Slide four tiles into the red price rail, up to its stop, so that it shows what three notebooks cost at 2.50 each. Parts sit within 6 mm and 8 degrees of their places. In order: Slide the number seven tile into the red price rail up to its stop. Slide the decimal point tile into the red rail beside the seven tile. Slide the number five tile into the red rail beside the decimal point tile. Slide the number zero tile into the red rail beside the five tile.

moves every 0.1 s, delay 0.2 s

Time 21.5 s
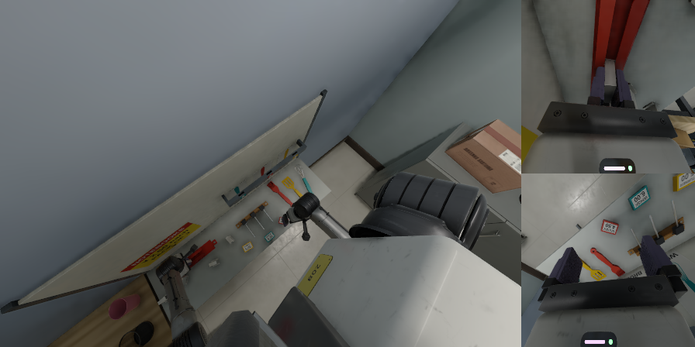C568 R541709275490597479404486476094e598645225 L406750225500600500563500422014e453654181

hold
hold
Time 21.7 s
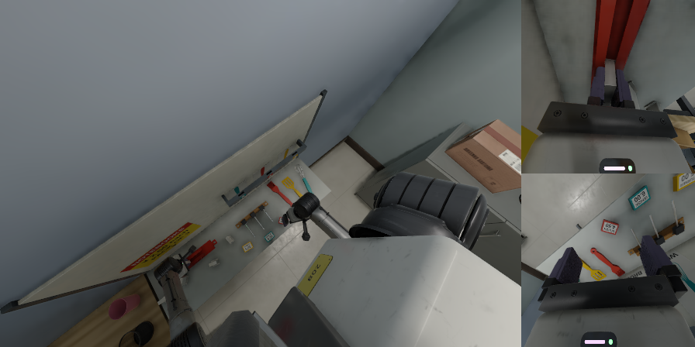C568 R541709275491597480404486476094e598645225 L405750224500600500563500422014e453654181

L499500499500500500510
hold
L500500500
hold
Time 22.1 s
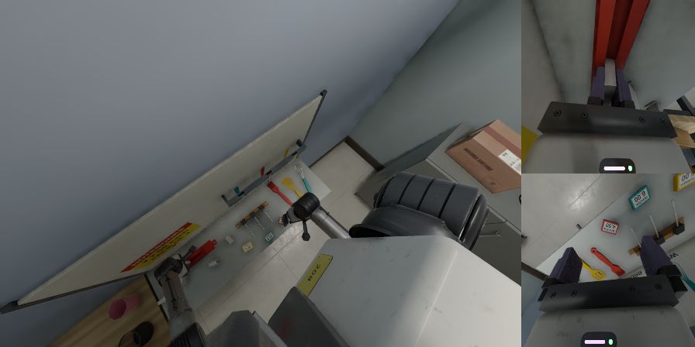C568 R541709275491597480404486476094e598645225 L405750224500600500563500422014e453654181

hold
hold
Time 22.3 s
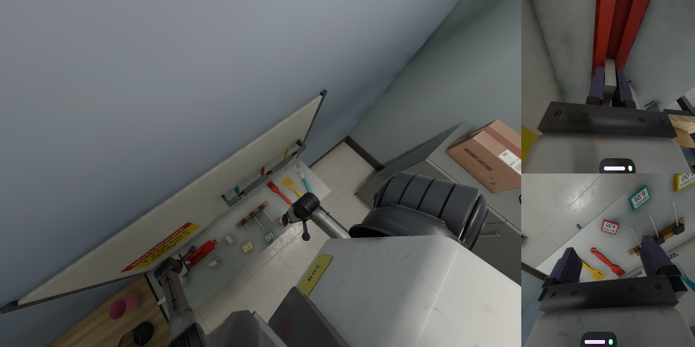C568 R541709275491597480404486476094e598645225 L405750224500600500563500422021e453654181

hold
hold
L500487500500503500508
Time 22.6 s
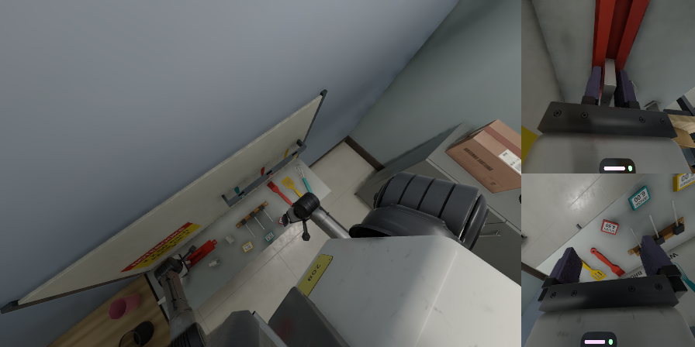C568 R541709275491597480404486476094e598645225 L405750224500600500563500422024e453654181

L500475500500508500500e502502475
L499474498500521500500
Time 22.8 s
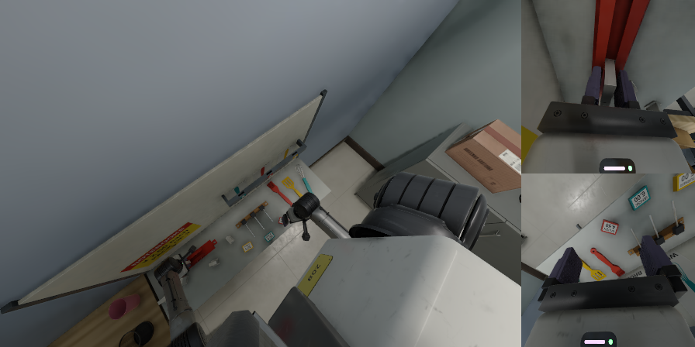C568 R541709275491597480404486476094e598645225 L405750224500600500563500422024e453654181

L499480498500534500500
L498486497500540500500
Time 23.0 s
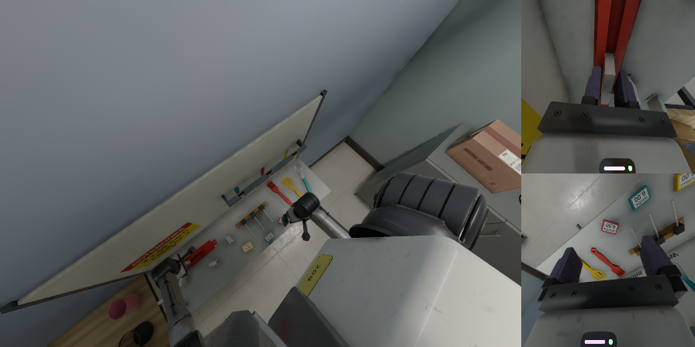C568 R541709275491597479404486476094e598645225 L405744224500600500556500417024e454654176

L496491494500541500500
L493495490500541499500
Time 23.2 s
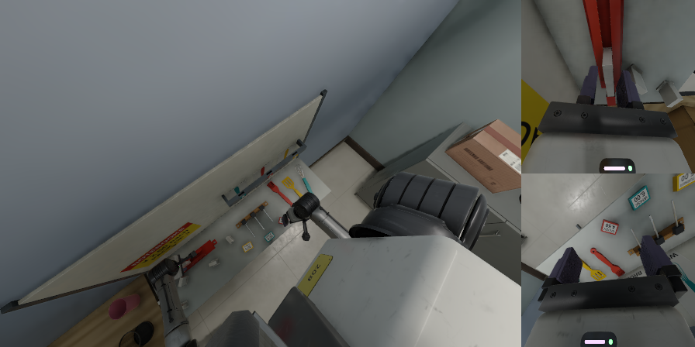C568 R541709275491597479404486476094e598645225 L405740224500600500532500405032e452654171

L491496488500542499500
L491498486500541500500
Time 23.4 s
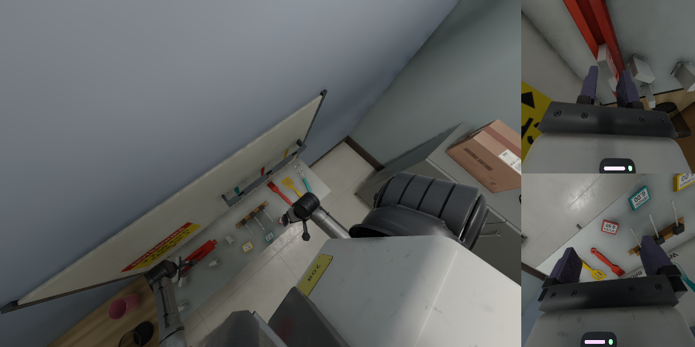C568 R541709275491597479404486476094e598645225 L404739222500600500504500400032e449653168

L491499485500541500500
L491499485500541500500
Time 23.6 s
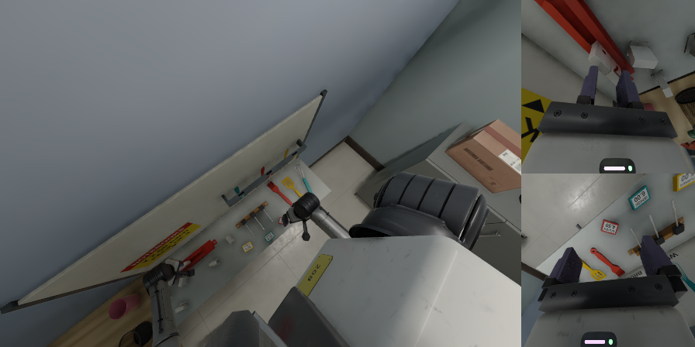C568 R541709275490597479404486476094e598645225 L402738220500600500474500403032e446651165

L490498486500541500500
L491498486500541500500
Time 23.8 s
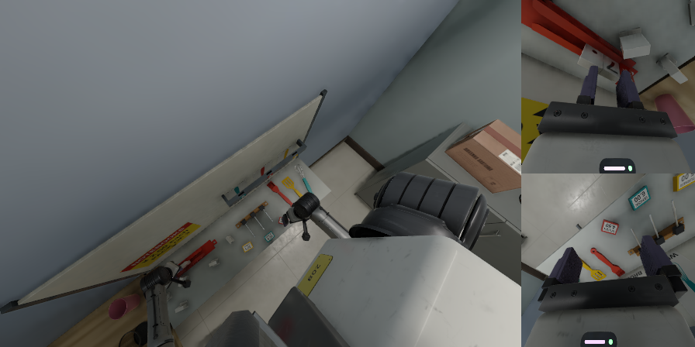C568 R541709275491597479404486476094e598645225 L400738216500600500447500415032e443649162

L491498486500542500500
L491498486500542500500
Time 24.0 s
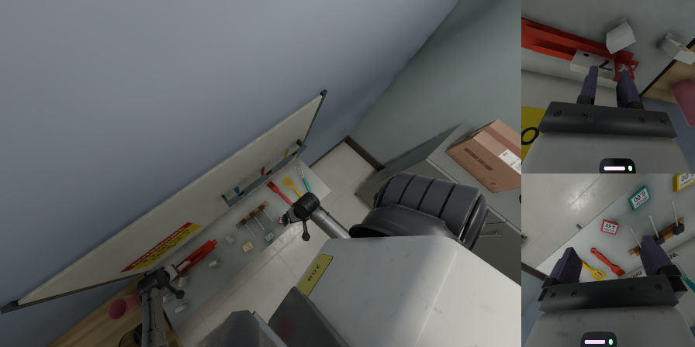C568 R541709275491597479404486476094e598645225 L398738214500600500425500434032e440647160

L491498486500541500500
L492499488500536500500
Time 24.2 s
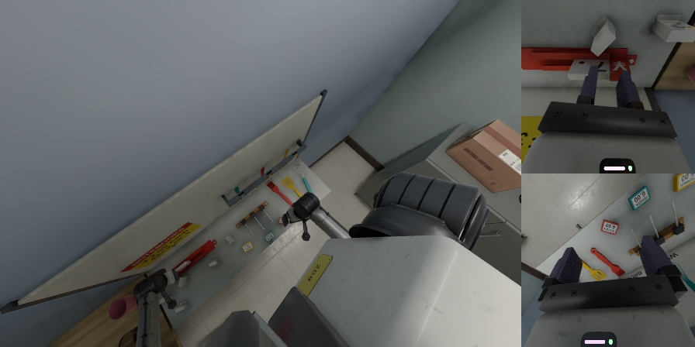C568 R541709275491597479404486476094e598645225 L396737211500600500409500459032e437645157

L493499489500530500500
L496499494500519500500
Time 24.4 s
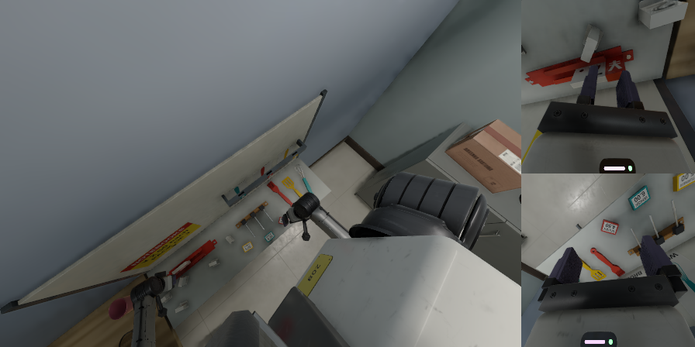C568 R541709275491597479404486476094e598645225 L394737208500600500401500486032e434642155

L498499497500508500500
L500500500500502500500
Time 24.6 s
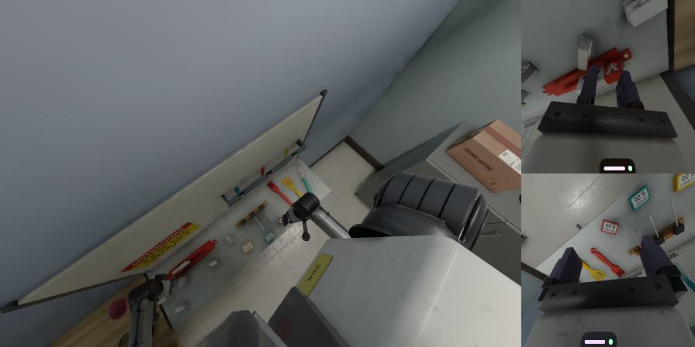C568 R541709275491597480404486476094e598645225 L393737206500600500400500505032e432641154

hold
hold
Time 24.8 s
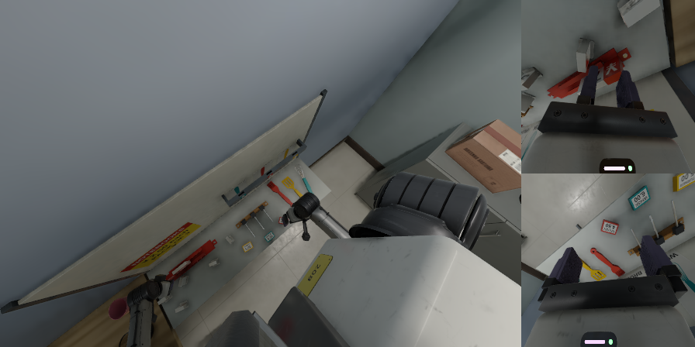C568 R541709275491597480404486476094e598645225 L393737206500600500400500509032e432640154

L514505499
L528510498
L532518497
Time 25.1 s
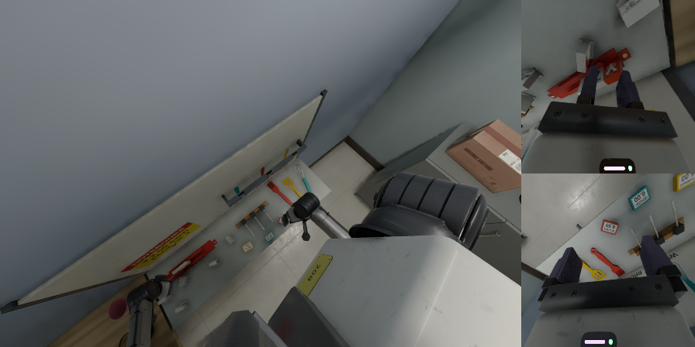C568 R541709275491597480404486476094e598645225 L393737205500600500400500509032e432640154

L523523498
L512528500
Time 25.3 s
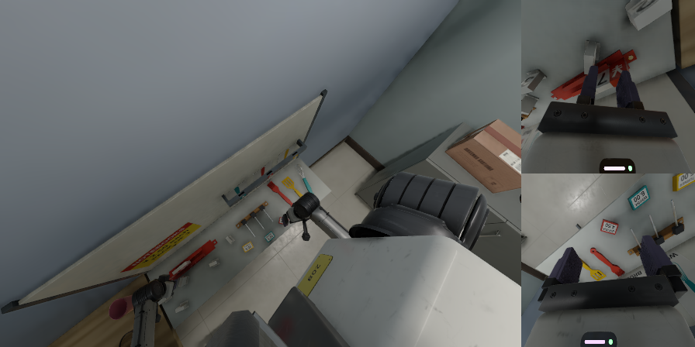C568 R541709275491597480404486476094e598645225 L398738205500600500400500509032e434641152

L505529500500500500468
L501520500
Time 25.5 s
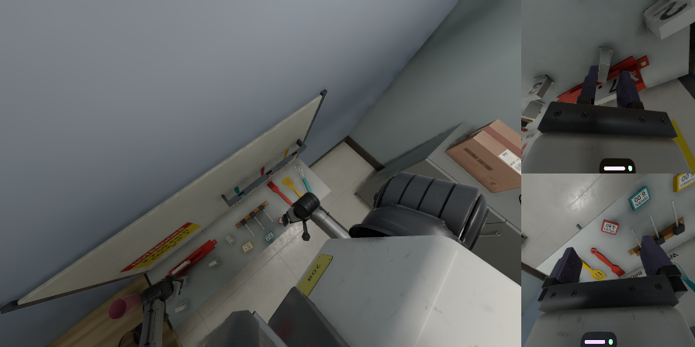C568 R541709275491597479404486476094e598645225 L403743205500600500400500509032e437643153

L499509500
hold
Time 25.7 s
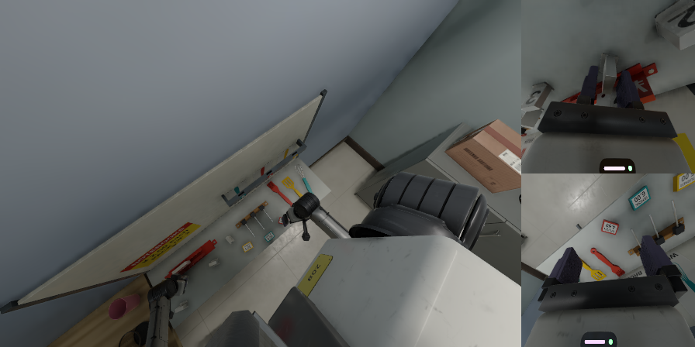C568 R541709275491597480404486476094e598645225 L405749205500600500400500509032e438646157

hold
L500500500
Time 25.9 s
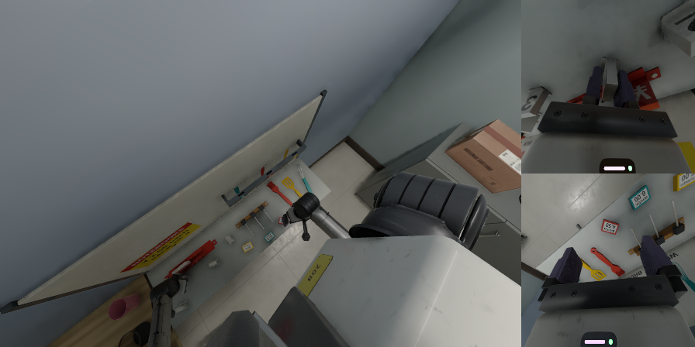C568 R541709275491597480404486476094e598645225 L404752205500600500400500509018e439646159

hold
hold
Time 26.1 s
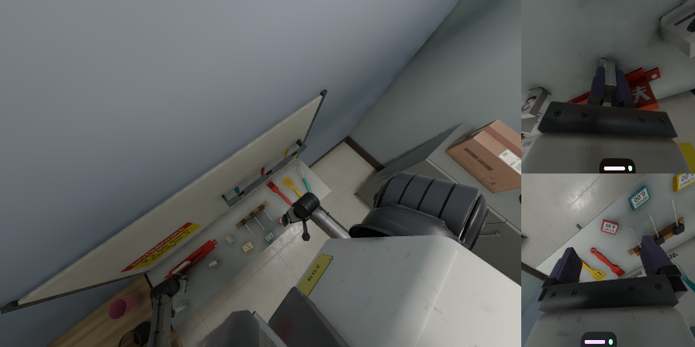C568 R541709275491597480404486476094e598645225 L404752205500600500400500509014e439646160

L500484500500497500500
L500469501500491500500
L500460501500478500500e494488469
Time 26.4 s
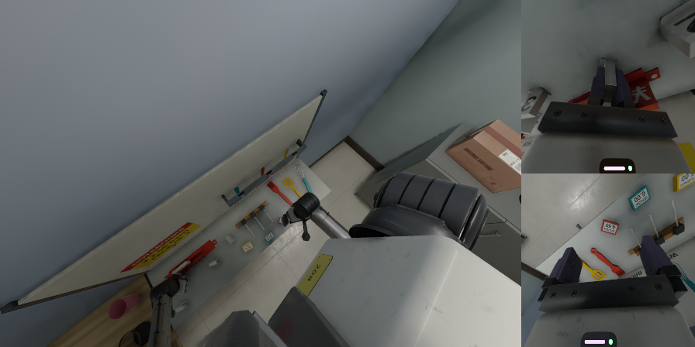C568 R541709275491597479404486476094e598645225 L404752205500600500400500509014e439646160

L503462505500465499500
L510471515500457499500
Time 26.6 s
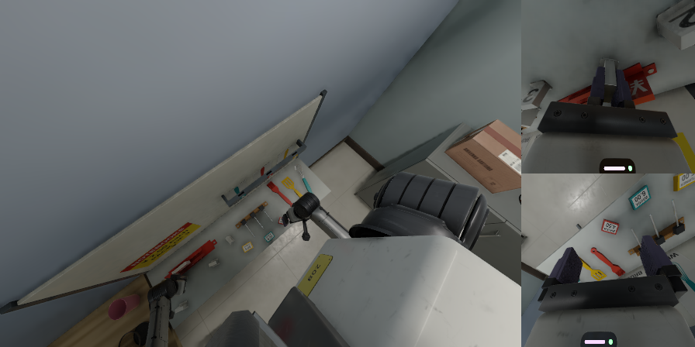C568 R541709275491597479404486476094e598645225 L404746205499600500400499504014e438645154

L517484525500455500500
L524494535500455500500
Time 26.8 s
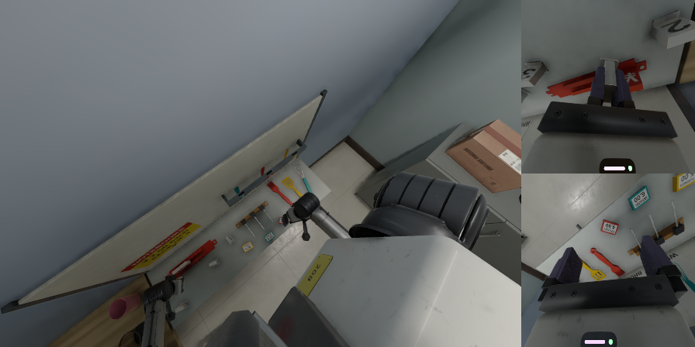C568 R541709275490597479404486476094e598645225 L405738206500600500402500481014e438643149

L525499538500456500500
L525500539500456500500
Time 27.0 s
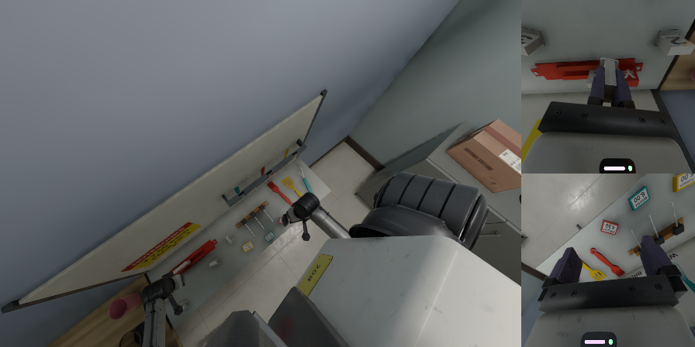C568 R541709275491597479404486476094e598645225 L408734210500600500413500451014e441645149

L525500539500456500500
L525500539500456500500
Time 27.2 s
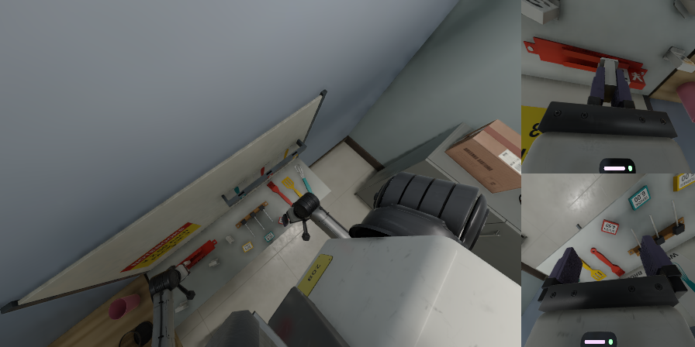C568 R541709275491597480404486476094e598645225 L413733218500600500432500427014e446649154

L525501538500456500500
L524503536500456500500
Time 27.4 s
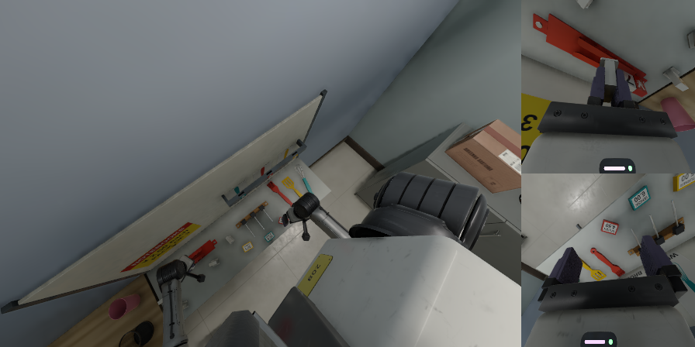C568 R541709275491597480404486476094e598645225 L418733226500600500458500409014e452653160

L522507532500456501500
L515519523500456501500
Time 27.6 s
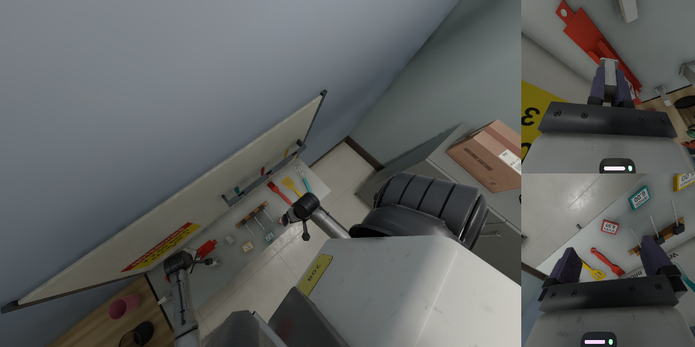C568 R541709275491597480404486476094e598645225 L423733234500600500488500401014e459656167

L508530512500459500500
L503535504500469500500
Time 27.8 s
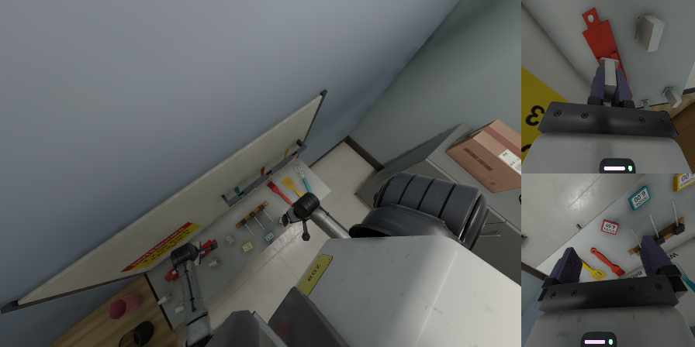C568 R541709275491597480404486476094e598645225 L428735241500600500520500402014e465658175

L501532501500481501500
L500521500500491501500
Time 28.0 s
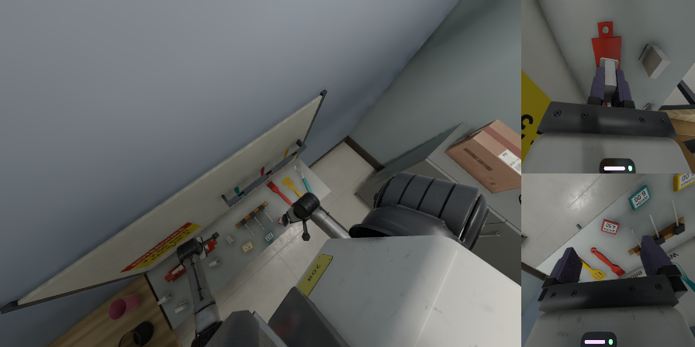C568 R541709275491597480404486476094e598645225 L429741244500600500548499412014e469658182

L499509500
L499502500
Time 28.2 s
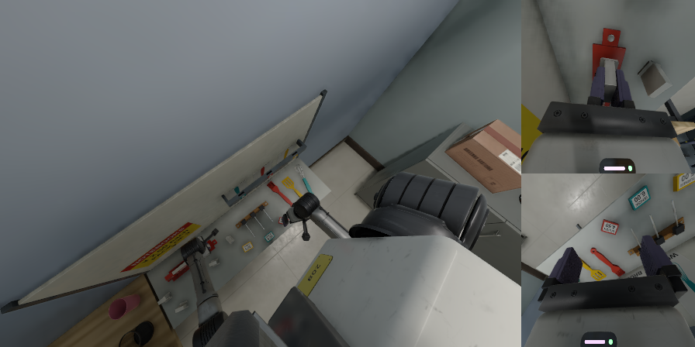C568 R541709275491597480404486476094e598645225 L430748244500600500561500420014e469658188

hold
hold
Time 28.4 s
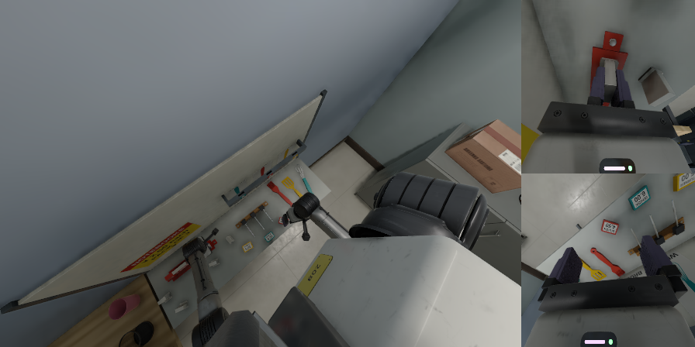C568 R541709275491597480404486476094e598645225 L430750244500600500563500422014e469657189

L495501497
L490501494
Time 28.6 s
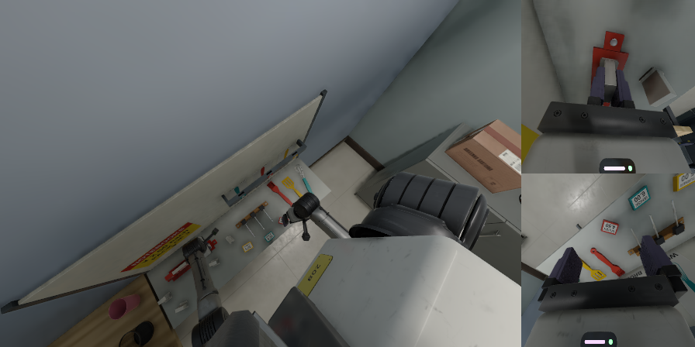C568 R541709275491597480404486476094e598645225 L430750244500600500563500422014e469657190

L486501490
L484500487e488499491
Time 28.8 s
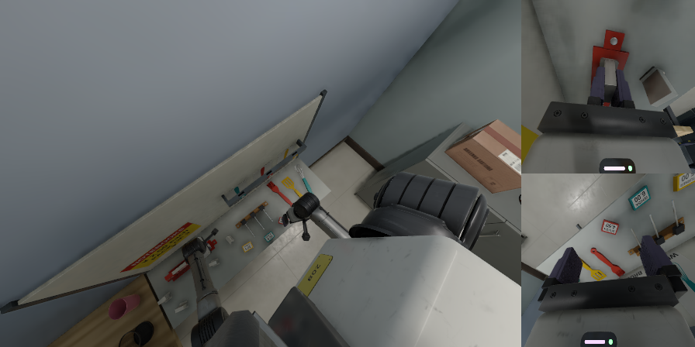C568 R541709275491597480404486476094e598645225 L429751243500600500563500422014e468657190

L478500482
L472500478500500500500
